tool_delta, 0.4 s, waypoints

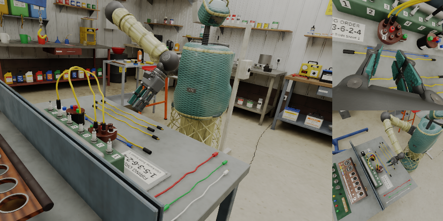R -97 295 861, -53 81 -25, -61 -16 78, 34. Base. Camera 467, 4 34 94, 99 -11 0

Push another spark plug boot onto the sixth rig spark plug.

R480508493494434500501
